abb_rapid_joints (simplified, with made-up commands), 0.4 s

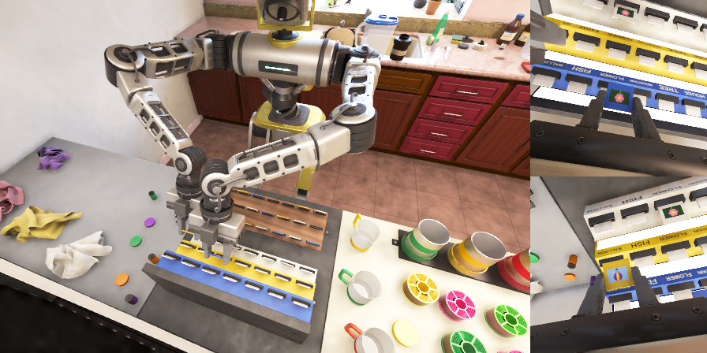R joints 104 25 -126 96 -112 52 -97, 549 -117 120, 48 0 -88, 0 100 0, 38. L joints 94 5 -103 63 79 -70 62, 599 1 168, 38 0 -93, 0 100 0, 38. Torso joints 394. Base. Camera 768 196 714, -60 -23 -76, -32 95 -3
T_ROB_R: MoveAbsJ [104.1,24.9,-125.7,95.8,-111.6,51.5,-97.1], v10, fine, tool0;
T_ROB_R: g_MoveTo 38.2;
T_ROB_L: MoveAbsJ [93.7,4.9,-102.5,62.8,79.2,-69.6,61.6], v10, fine, tool0;
T_ROB_L: g_MoveTo 38.2;
Set_torso [393.8];
Set_base [0.0,0.0,0.0];

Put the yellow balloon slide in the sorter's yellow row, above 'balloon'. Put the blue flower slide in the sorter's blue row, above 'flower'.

T_ROB_R: MoveAbsJ [101.7,23.6,-125.4,87.3,-108.2,48.9,-104.2], v100, fine, tool0;
T_ROB_R: g_MoveTo 34.3;
T_ROB_L: MoveAbsJ [90.6,-4.4,-100.9,43.2,80.4,-68.4,51.3], v200, fine, tool0;
T_ROB_L: g_MoveTo 34.3;
Set_base [-0.2,0.0,0.0];
